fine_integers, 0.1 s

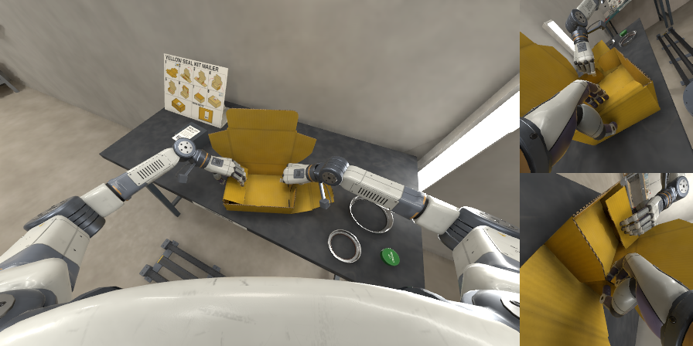R 522 -125 46, 45 -2 -89, 7 100 1, 0, tips 16 37 105, 20 51 107, 7 46 62, -10 43 56, -22 42 51. L 501 111 61, -2 -24 -97, 8 97 -24, 53, tips 15 -19 124, 21 -87 126, 3 -87 126, -13 -83 122, -28 -79 109. Base. Head 0 54. Camera 122 1 647, 59 0 -81, 0 -100 0
52222,-12456,4571,956,26720,-111,0,1621,3673,10514,1950,5064,10713,669,4578,6227,-996,4339,5564,-2181,4174,5101,50122,11073,6088,-1209,-31077,3849,5250,1503,-1939,12402,2138,-8687,12624,339,-8692,12645,-1285,-8253,12200,-2761,-7853,10929,0,0,0,15,9380

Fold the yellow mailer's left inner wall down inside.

52315,-12563,4268,957,26758,-164,0,2000,5628,9326,2339,3363,9411,663,4543,6364,-1008,4367,5539,-2143,4174,5105,50145,10592,5652,-1080,-31192,3219,1570,1805,-5114,11398,2032,-7270,12467,447,-7614,12331,-1284,-8354,12201,-2760,-8531,10927,-4,-2,-2,33,9369
